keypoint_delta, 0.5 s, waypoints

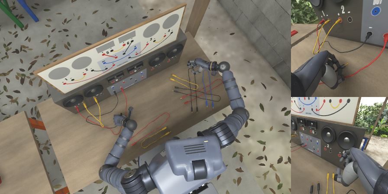R 305 1151 542, -57 81 -14, -62 -31 72, 11, tips 17 29 106, 18 65 108, 6 43 74, -10 40 66, -22 40 59. L -186 1327 249, 4 94 34, 99 0 -12, 1, tips 19 -35 106, 19 -56 108, 6 -45 62, -10 -44 56, -22 -42 51. Base. Camera 1355, 0 96 29, 100 0 0

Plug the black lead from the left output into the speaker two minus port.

R500500500503501497497499503t500500501i499500500m500500500r500500500l500500500 L499508500496500501505500500t501490495i503512492m500500500r500500500l501500499 B500500500
